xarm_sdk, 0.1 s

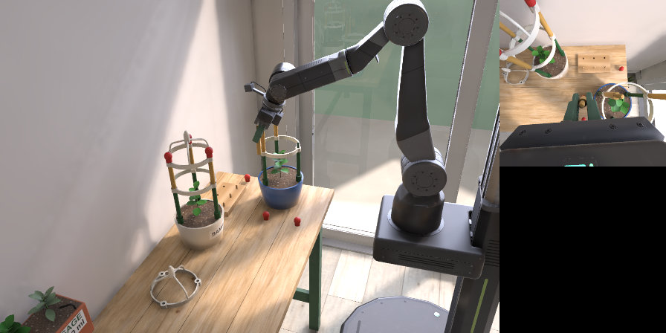R 569 -12 325, 42 2 -91, 4 -100 0, 13. Base. Camera 110 1186 988, 33 -79 -52, -94 -34 -7
arm.set_servo_cartesian([568.7, -11.8, 324.8, -180.0, -24.7, 2.4])
arm.set_gripper_position(101)
base.move(0.0, 0.0, 0.0)

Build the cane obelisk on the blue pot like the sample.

arm.set_servo_cartesian([535.8, -44.3, 350.0, -180.0, -24.6, 0.1])
arm.set_gripper_position(9)
base.move(0.0, -0.1, 0.0)
